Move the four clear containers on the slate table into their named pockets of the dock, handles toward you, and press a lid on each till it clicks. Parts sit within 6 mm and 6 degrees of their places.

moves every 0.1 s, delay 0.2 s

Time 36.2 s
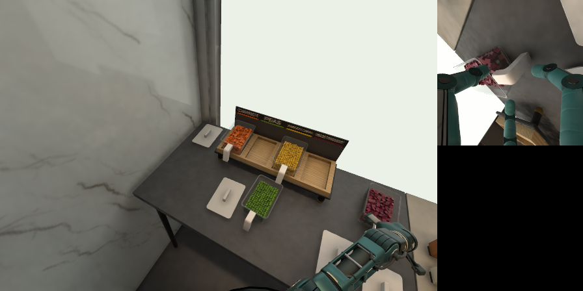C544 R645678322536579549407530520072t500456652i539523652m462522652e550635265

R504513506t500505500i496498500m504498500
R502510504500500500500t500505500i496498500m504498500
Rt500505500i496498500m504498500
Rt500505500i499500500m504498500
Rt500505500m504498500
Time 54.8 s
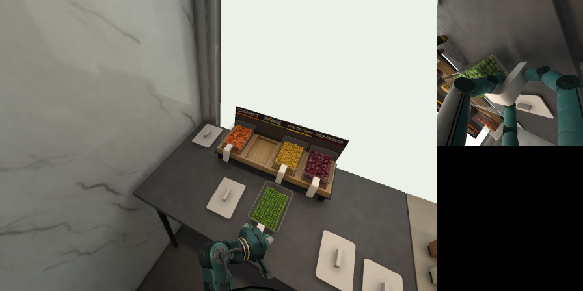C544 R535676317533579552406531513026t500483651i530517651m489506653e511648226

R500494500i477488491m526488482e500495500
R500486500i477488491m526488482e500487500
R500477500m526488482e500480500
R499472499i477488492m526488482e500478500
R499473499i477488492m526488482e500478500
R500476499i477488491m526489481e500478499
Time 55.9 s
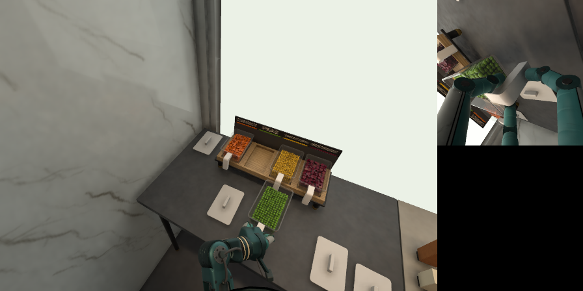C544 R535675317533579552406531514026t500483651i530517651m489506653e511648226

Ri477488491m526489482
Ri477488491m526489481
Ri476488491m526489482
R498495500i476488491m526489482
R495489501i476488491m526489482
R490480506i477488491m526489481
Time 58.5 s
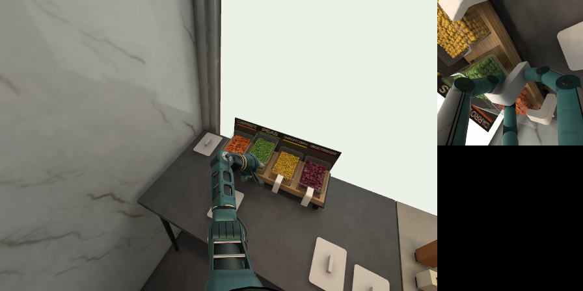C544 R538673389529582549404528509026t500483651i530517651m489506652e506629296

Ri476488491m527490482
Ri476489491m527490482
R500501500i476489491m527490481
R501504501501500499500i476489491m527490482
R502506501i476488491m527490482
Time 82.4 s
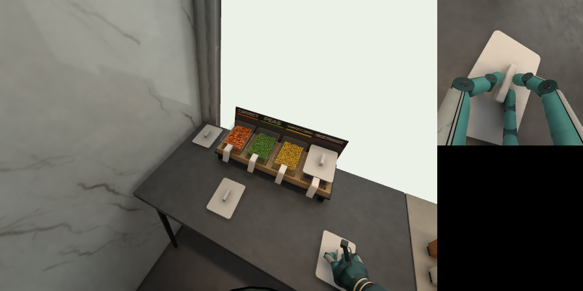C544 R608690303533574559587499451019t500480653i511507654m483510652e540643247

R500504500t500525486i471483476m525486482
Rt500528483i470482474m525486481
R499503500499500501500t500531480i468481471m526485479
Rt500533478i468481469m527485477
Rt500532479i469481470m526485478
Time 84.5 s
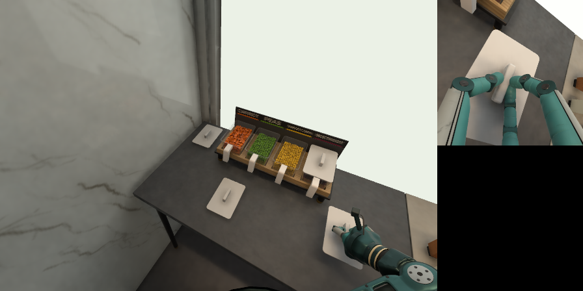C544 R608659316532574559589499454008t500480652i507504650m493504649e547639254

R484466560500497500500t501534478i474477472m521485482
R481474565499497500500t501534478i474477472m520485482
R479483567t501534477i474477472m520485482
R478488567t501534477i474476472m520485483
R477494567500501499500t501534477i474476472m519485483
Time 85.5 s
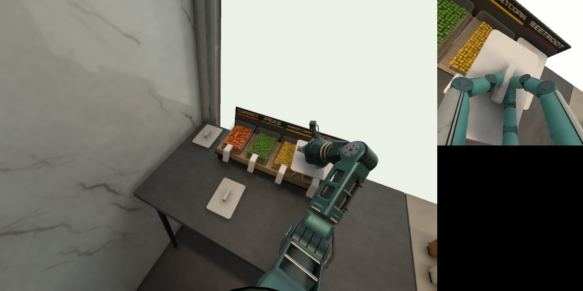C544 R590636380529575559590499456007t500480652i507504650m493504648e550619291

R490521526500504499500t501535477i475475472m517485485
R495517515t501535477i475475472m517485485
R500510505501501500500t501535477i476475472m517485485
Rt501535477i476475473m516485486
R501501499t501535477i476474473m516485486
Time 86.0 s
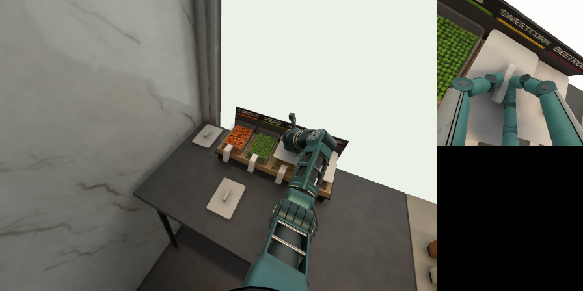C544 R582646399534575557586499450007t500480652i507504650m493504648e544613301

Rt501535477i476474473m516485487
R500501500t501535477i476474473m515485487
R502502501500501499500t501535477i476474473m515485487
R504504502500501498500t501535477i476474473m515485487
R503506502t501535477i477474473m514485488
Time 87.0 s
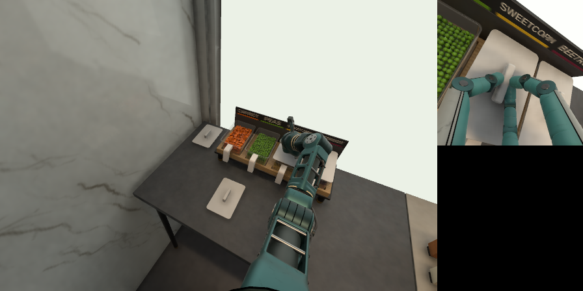C544 R583650400536574557586497449007t500480652i507504650m493504649e544613301

R500507500t501535476i477473473m513485488
R500508499t501535476i477473473m512485489
R500508499t502535476i477473473m512485489
Rt502535476i477473473m512485489
R500505499t502535476i477473473m511484489
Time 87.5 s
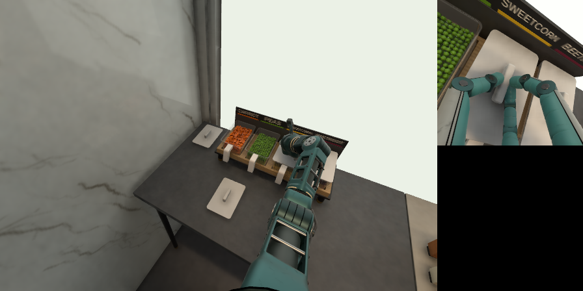C544 R584652401537573558586497449007t500480652i507504650m493504648e544613302

R500502499t502535476i477473473m511484489
Rt502535476i477474473m511484489
Rt502536475i477474473m511484489
R500502499t502536476i477474474m511484490
Rt502536476i477474474m510484490
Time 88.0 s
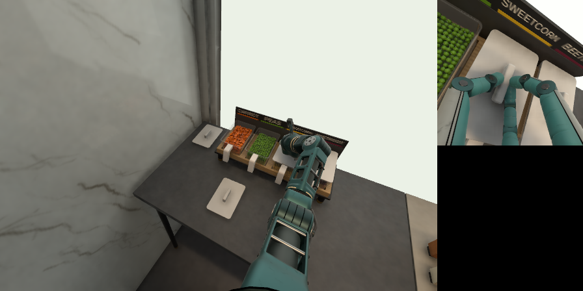C544 R583652400536573557586497449007t500480652i507504650m493504649e544613301

Rt501528483i479481480m510491493
Rt500510496i493492495m503496498
Rt500499500i501500500m499500500
Rt500499500i501501500
Rt500499500i502501500m499501500
Rt500499500i502501500m498501500
Rt500498499i502501500m497502500
Ri502501500m497502500
hold
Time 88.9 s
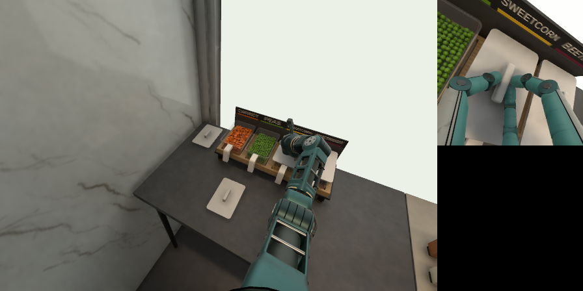C544 R583652400536574557586498449013t500477652i509505651m491505649e544613301

Rt500501500
R500498500t500502500i503502500m497502501
R500492500t500503501i507504501m495503502
R500485500t500502501i507504502m494503503
R498478499i505503501
R493476497t500499500i504502501m497502501
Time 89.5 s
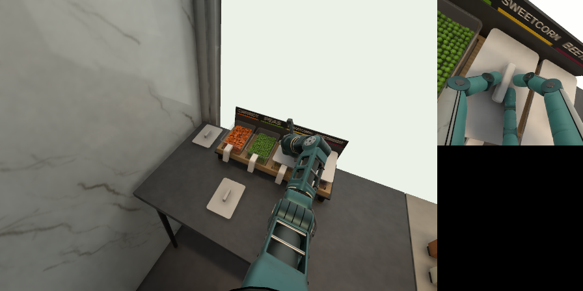C544 R583650400536574557586498449022t500477652i515508651m485509650e544613301

R480480492501501502500t500499500
R466488486501502503500m498501500
R453500479501502503500i501501500m498501501
R445508475502501503500
R441515471502501503500
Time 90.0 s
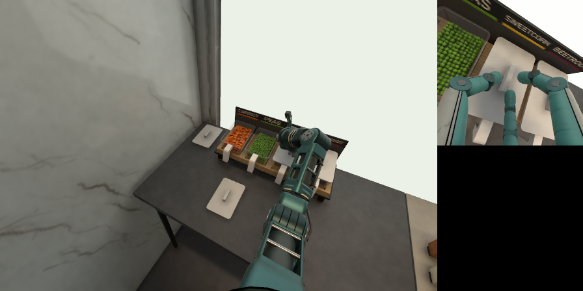C544 R573641396535574557585500447028t500477652i519511652m481511652e537622297

R440518470502501503500
R442522470
R445524471500499501500
R446527472
R448530472499498500500
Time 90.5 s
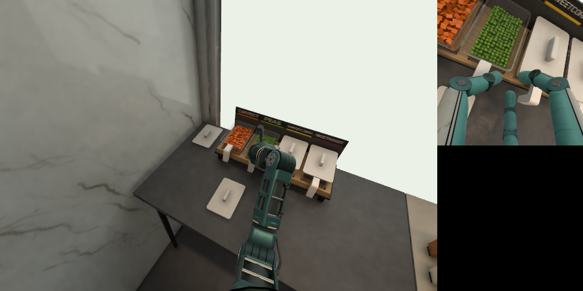C544 R547649382533574559584506446030t500477652i520512652m480512653e523637283

R449534473498497499500
R453537474498495498500
R460538478498495498500
R470535484499496498500
R481528491499497498500
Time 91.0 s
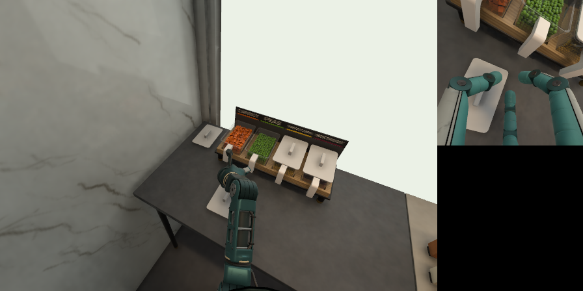C544 R520665368531575559587503450030t500477652i520512652m480512653e511646264

R490520496
R497511499
hold
R500500500
hold
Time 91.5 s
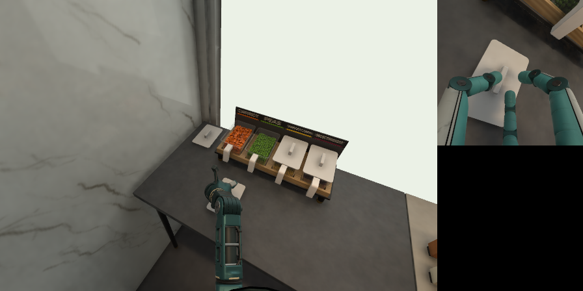C544 R511677363531574559589500454030t500477652i520512652m480512653e508648257

R500500500
R500504501500499500500
R501509502
R501513503
R501516503
R501518503
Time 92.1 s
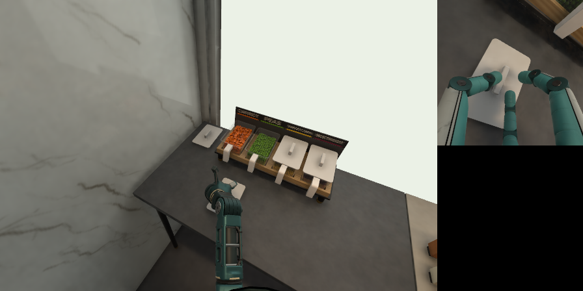C544 R511680364530575559589500455030t500477652i520512652m480512653e509648257

R502518503
R502515503
R502512502
R501507501
hold
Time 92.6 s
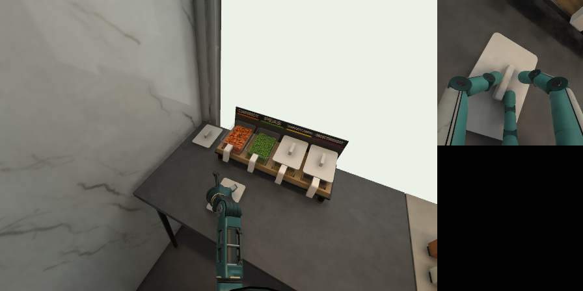C544 R512688365530574559589500454030t500477652i520512652m480512653e509648257

hold
Rt500503500i498499500m503498500
Rt500505500i496498500m505497500
R500501500
Rt500505500i496498500m505497500
Rt500499500i496498500m505497500
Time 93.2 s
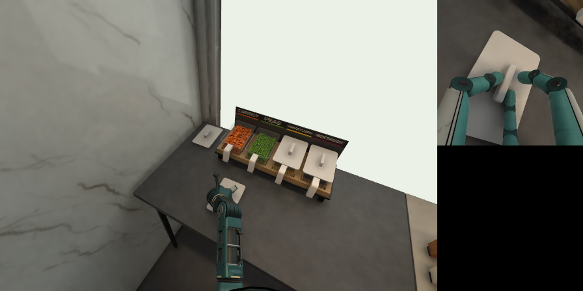C544 R512689366530575559589500455024t500480652i518510652m483510653e509648257

Rt500499500i496498500m501499500
Ri496498500
R500501500i496498500m500500499
Ri496497500
R500502500i495497500
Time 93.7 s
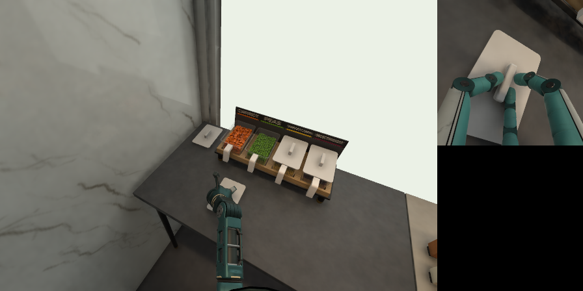C544 R512690366530575559589500455019t500480653i513508652m485509653e509648257

R500503500t500508497i492495496m509495496
Rt500520490i478487484m524486485
R499504500t500530482i467481469m534480472
Rt500532479i465480466m532481471
Rt500533478i468481469m528483475
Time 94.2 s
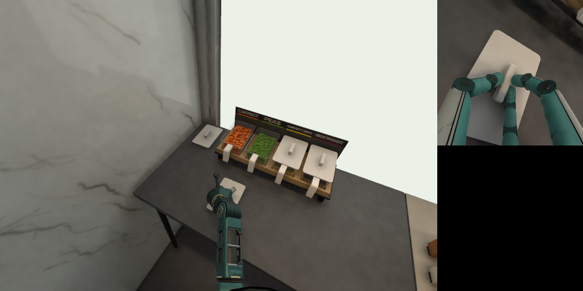C544 R512690366530574560589500454009t500480653i508504651m492505650e509648258

Rt500533479i470482471m526484476
Ri470481471m526484477
Ri471481471m526484477
Ri471481471m526484477
Ri471480471m525484477
Ri471480471m525483477
R499501500i472480471m525483477
R499493500500499500500i472479471m525483478
R498482500500498500500i472479471m524483478
R496463500500494500500t500532481i475480475m522484481
R494448500500489500500t500526486i481482482m515487488
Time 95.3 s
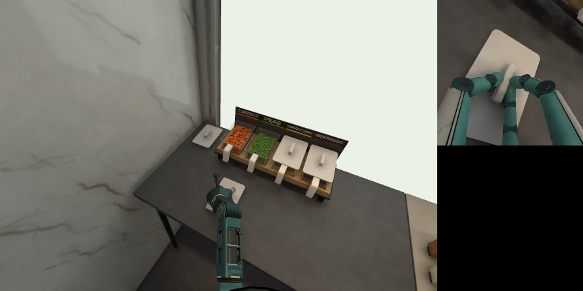C544 R512689366530574560589500455007t500480652i506504650m493504649e509648257

R493438500500484500500t500528484i479481480m517486486
R494433503500481500500t500531481i476479475m520484482
R502431511501483500500t500535477i473478471m523482479
R512433520502487500500t500534478i473477471m523482479
R525444533501496499500i473477471m522482479
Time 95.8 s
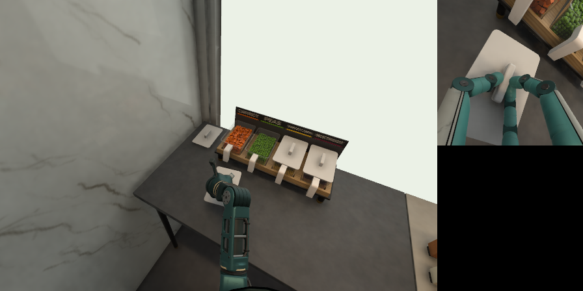C544 R508664366517574565597500474007t500480652i506504650m493504649e510647264

R535455543499503499500i473477471m522482480
R541467550498509500500i474477471m522482480
R544473552498513500500i474477472m521482481
R546478552499515500500i474477472m521482481
R545480551500515500500i474476471m521482481
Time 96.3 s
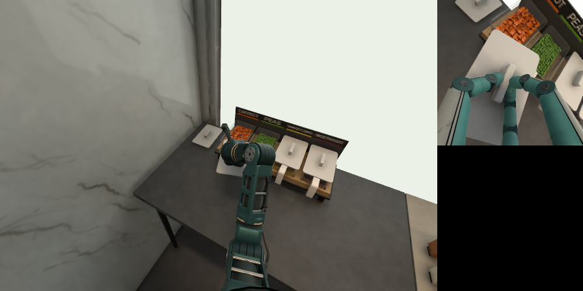C544 R524636386516574565597500477007t500480652i506504650m493504649e521630294

R541483544501514500500t501534478i474476472m520482482
R534486536501512499500i474476472m520482482
R525490526501509499500i474476471m519482482
R516493517501506499500t501535477i475476471m519482482
R508496508t501535477i475476472m519482483
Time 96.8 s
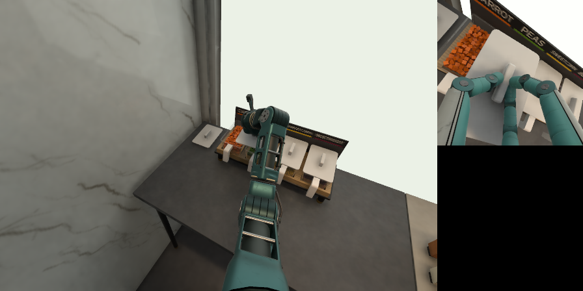C544 R545628408531575558589499455007t500480652i506504650m493504649e527611310

R503498503501501500500t501535477i475475472m518482483
Rt501535477i475475472m518482484
Rt501535477i475475472m518482484
R500501500t501535477i475475472m517482484
R500505500t501535477i475475472m517482485e500506500
R499513499t501535477i476475472m517482485e500514500
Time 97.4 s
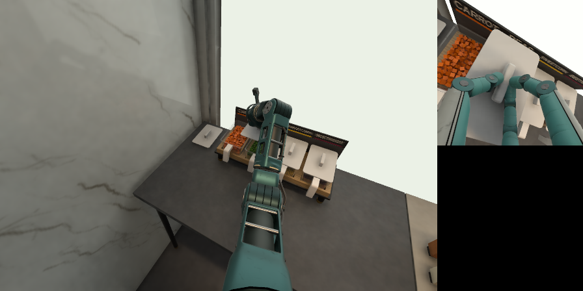C544 R548626412533575558587499451007t500480652i506504650m493504649e528609311

R499521499t501535477i476474472m516482485e499521499
R500526500t501535476i476474472m516482485e499523499
R500527500i476474472m515482486e500524499
R500524500t501535476i476474472m515482486e500523500
R500520500t501535476i476474472m515482486e500522500
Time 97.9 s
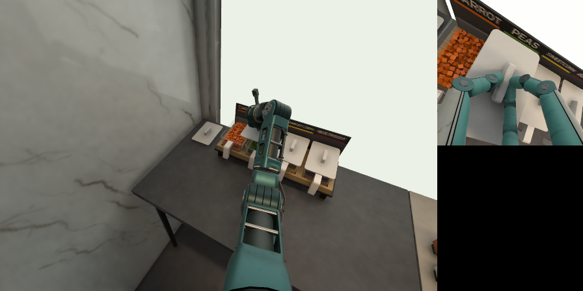C544 R548628412533575558587499451007t500480652i506504650m493504649e528610311

R500516500t501535476i477474472m514482486e500520501
R500509500t501535477i477473472m514482487e500513502
Rt501535477i477473472m514482487
Rt501535476i477473472m513482487
Rt501535476i477473472m513482487
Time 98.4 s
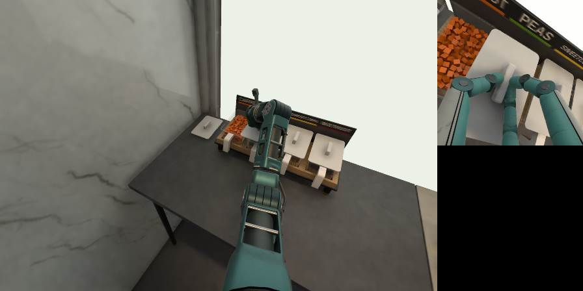C544 R548626412533574558587499451007t500480652i506504650m493504650e528609311

Rt501535476i477473472m513482487
R500500499t501535476i477473472m512482488
R502496499t501535476i477473472m512482488
R505491498499500500500t501535476i477473472m512482488
R511494502499501499500t501535476i477473472m512482488
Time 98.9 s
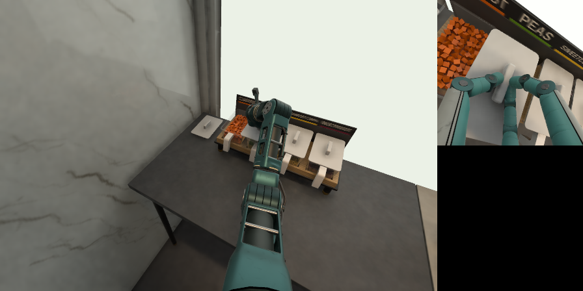C544 R548626412533575558587499451007t500480652i506504650m493504650e528609311

R517504508t501535476i477473472m511481488
R516511509500501499500t501535476i477473472m511481488
R511511507t501535476i477473472m511481488
R505507503t501535476i477474473m511481489
Rt501535476i477474473m510481489
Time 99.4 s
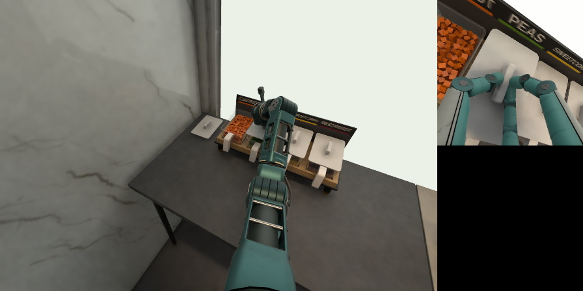C544 R554628414535575557587498450007t500480652i506504650m493504650e531605313

Rt501535476i477474473m510481489
Rt501535476i477474473m510480489
Rt501536476i477474473m510480489
R499503502499501500500t501536476i477474473m509480489
R499506504t501536476i477474473m509480489
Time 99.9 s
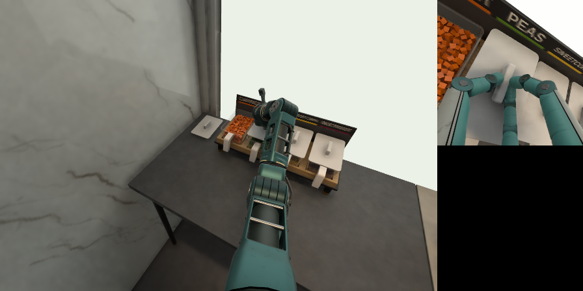C544 R555628415535574557587498450007t500480652i506504650m493504650e531605313

R499507503499501499500t501536476i477474473m509480489
R500507501t501536476i477474473m509480489
R500507500t501536475i477474473m509480489
R500507500t501536475i477474473m509480489
R500507500t501536475i477474473m509480489
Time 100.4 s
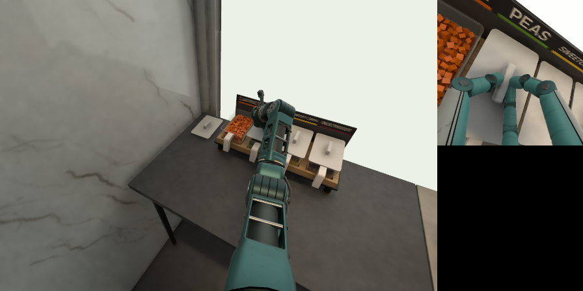C544 R555632416536575555586496449007t500480652i506504650m493504650e530604313

R499507500t501536475i477474473m509480489
R499507499t501536475i477474473m508480489
R499507499t501536475i477474473m508480489
R499508499t502536476i477474473m508480490
Rt502536476i477474473m508480490
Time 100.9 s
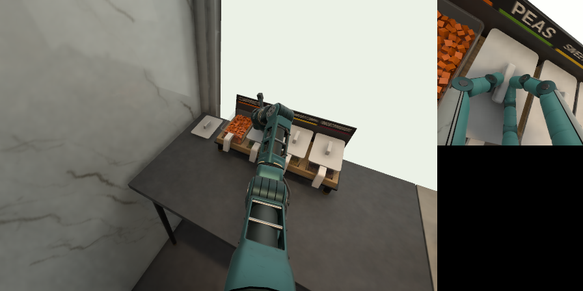C544 R555634416537574556586496449007t500480651i507504650m493504650e530605313

R499505500t502536476i477474473m508480490
R499502500t502536475i477474473m508480490
R499501500t502536475i477474473m508480490
Rt502536475i477474473m508480490
Rt502536475i477474473m508480490
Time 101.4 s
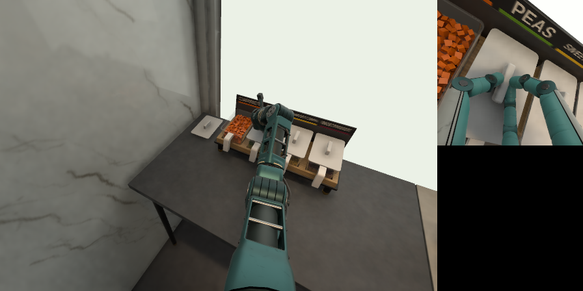C544 R555634416536575556586496449007t500480651i506504650m493504650e530605313

Rt502536475i477474473m508480490
Rt501531480i479477477m507483492
Rt501514493i490491492m504494497
Rt500499500i501500500m499500500
Rt500499500
Rt500499500i502501500m499501500
Rt500499500i502501500m498501500
Rt500498500i503502500m497502500
Rt500498499m496502500
Ri503501500
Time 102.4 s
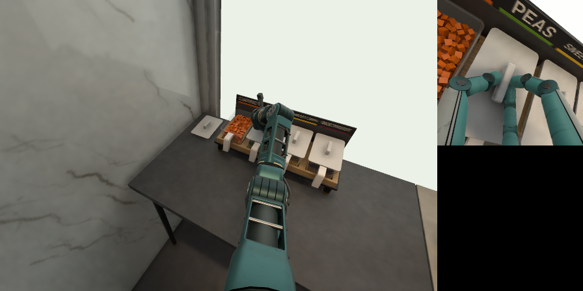C544 R555634416536575555586496449013t500477652i509505650m491505650e530605313

Rt500501500m498501500
R500499500t500503500
R500493500t500504500
R501486500i499500500
R503477498500501500500t500502500
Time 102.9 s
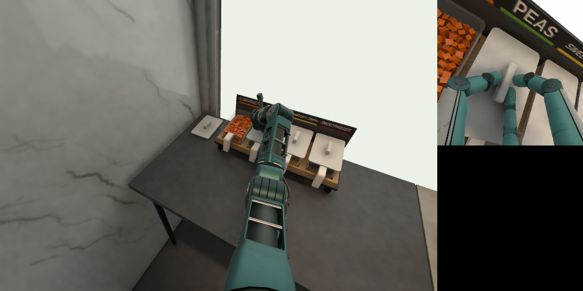C544 R554634416536575555586496449017t500477651i512507650m487507650e530605313

R506472494500502501500t500501500
R519472484500505501500t500499501i505503501m496503501
R534477471499509502500t500498501i508504502m494503502
R546488459498512502500t500498501i508504502m494503502
R551495454498514502500
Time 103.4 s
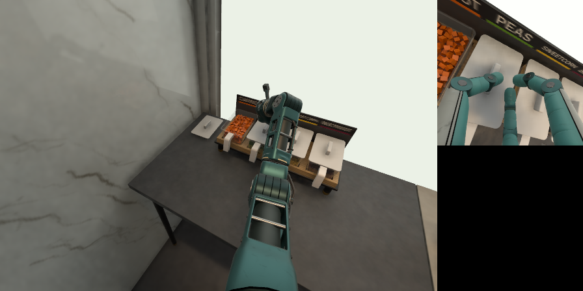C544 R562622409539576553582497443021t500478652i515509651m484509651e534604312

R552502451499515502500t500499500m497502501
R552504450499516501500
R550506448500516500500i501501500
R549506448500516500500
R548506448501516499500
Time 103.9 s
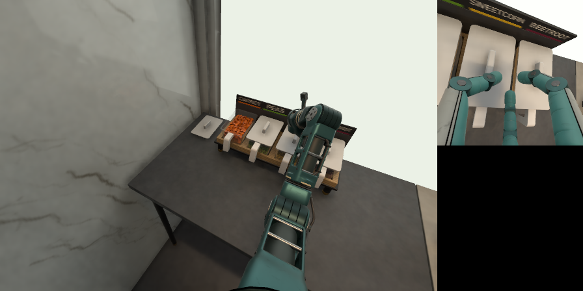C544 R588621384549577540565499424029t500477652i520511652m480512652e544614301

R547505449501516498500
R541505453501514498500
R534504460501512498500
R525503470501509499500
R516502480501506499500
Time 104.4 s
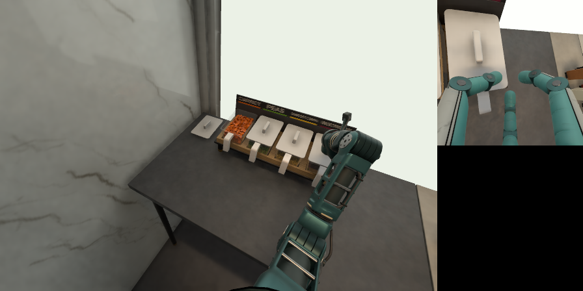C544 R611624359559575529544500410030t500477652i520512652m480512652e550622288

R508501490500503499500
hold
R500500500
hold
R500500500
B500500504
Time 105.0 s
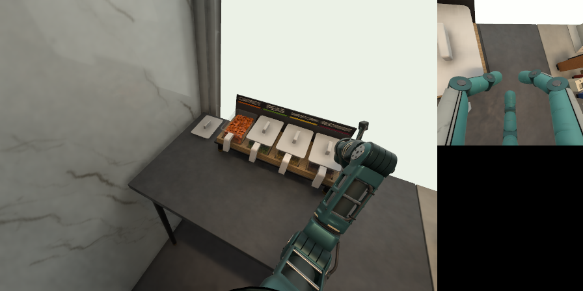C544 R615625353561575526539500408030t500477652i520512652m480512652e551623285

B500500514
B500500527
R499500501 B500500539
R498500502 B500500550
B499500559
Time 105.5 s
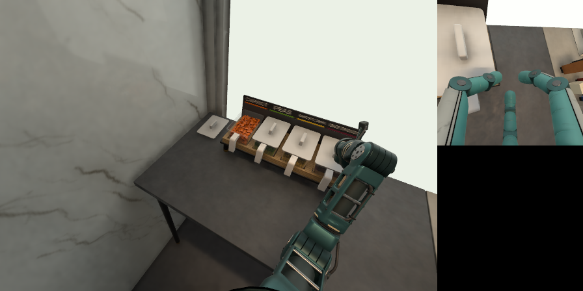C544 R615625354561575526539500408030t500477652i520512652m480512652e552623285

B499500567
R499499500 B499500574
B500500579
R499500501 B500500582
B499500583
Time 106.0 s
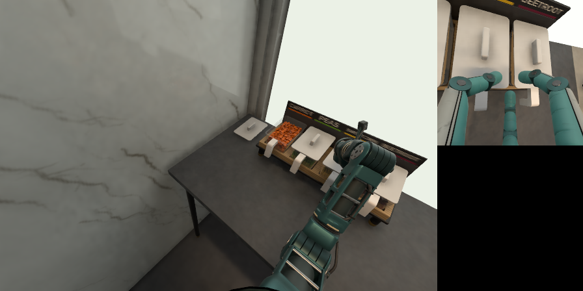C544 R615624354561575526539500408030t500477652i520512652m480512652e551623286

B499500583
B499500579
B500500574
B500500568
B500500560
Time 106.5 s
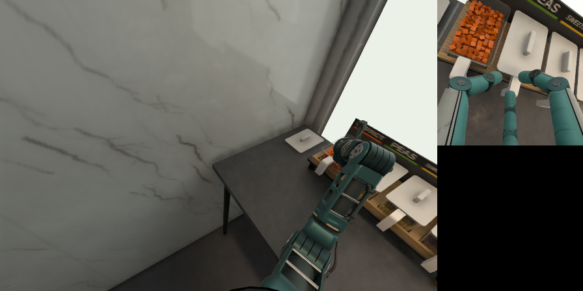C544 R615624354562575526539500408030t500477652i520512652m480512652e551623286

R501500499 B499500551
B499500540
B500500529
R501500499 B500500516
R502501499 B503500505
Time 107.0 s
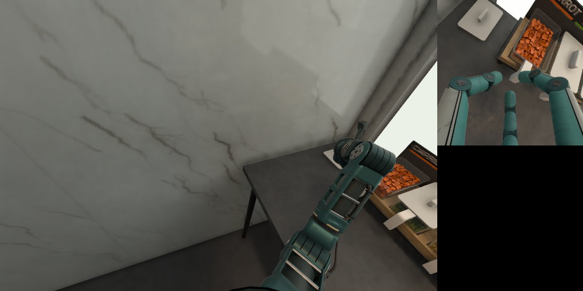C544 R615624354562575526539500408030t500477652i520512652m480512652e551623286

B511500500
R501500500 B525500499
B539500499
B550500499
B558500499
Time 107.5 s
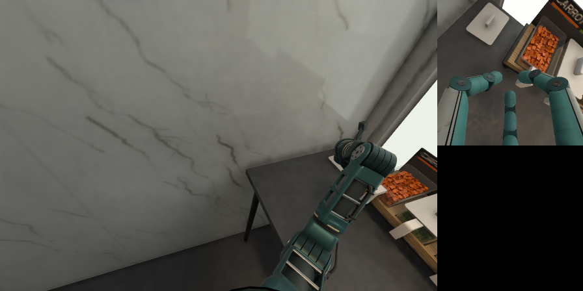C544 R616624354562574526539500408030t500477652i520512652m480512652e552623287

B564500499
B566500499
B563500499
B558500500
B550500500
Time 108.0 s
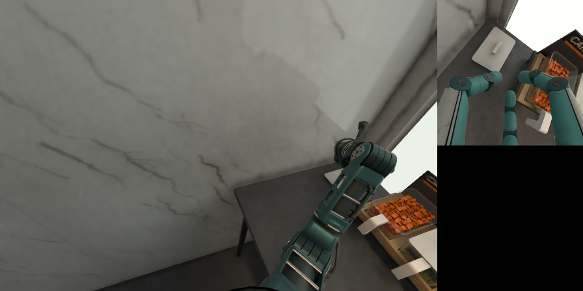C544 R615625353561575526539500408030t500477652i520512652m480512652e551623285

B539500500
B525500500
hold
hold
hold
